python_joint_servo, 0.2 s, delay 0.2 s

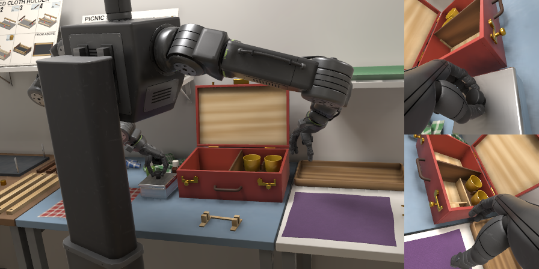R joints 49 69 -74 98 102 -41 -50, 459 -286 982, 0 0 -100, 47 88 0, 66, tips 13 0 104, 20 79 105, 5 78 106, -8 34 55, -18 33 50. L joints 10 67 -64 117 16 -27 34, 325 216 875, 0 0 -100, -77 64 0, 20, tips 13 -23 104, 21 -56 105, 4 -55 105, -8 -33 49, -18 -33 44. Torso joints 894. Base. Camera -725 -876 1468, 74 61 -29, 61 -78 -8
right.servo_j([0.851, 1.210, -1.297, 1.709, 1.780, -0.710, -0.875])
right.gripper.move(0.066)
right.move_thumb(0.013, 0.000, 0.104)
right.move_index(0.020, 0.079, 0.105)
right.move_middle(0.005, 0.078, 0.106)
right.move_ring(-0.008, 0.034, 0.055)
right.move_little(-0.018, 0.033, 0.050)
left.servo_j([0.179, 1.166, -1.126, 2.037, 0.284, -0.468, 0.594])
left.gripper.move(0.020)
left.move_thumb(0.013, -0.023, 0.104)
left.move_index(0.021, -0.056, 0.105)
left.move_middle(0.004, -0.055, 0.105)
left.move_ring(-0.008, -0.033, 0.049)
left.move_little(-0.018, -0.033, 0.044)
torso.move(0.894)
base.move(0.000, 0.000, 0.000)

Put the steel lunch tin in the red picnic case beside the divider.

right.servo_j([0.850, 1.212, -1.297, 1.710, 1.780, -0.709, -0.875])
right.move_thumb(0.012, 0.000, 0.104)
right.move_middle(0.005, 0.079, 0.106)
right.move_ring(-0.009, 0.034, 0.055)
left.servo_j([0.190, 1.207, -1.117, 2.102, 0.307, -0.499, 0.600])
left.gripper.move(0.005)
left.move_thumb(0.016, -0.051, 0.093)
left.move_index(0.018, -0.040, 0.100)
left.move_middle(0.004, -0.042, 0.100)
left.move_ring(-0.008, -0.034, 0.048)
left.move_little(-0.018, -0.034, 0.043)
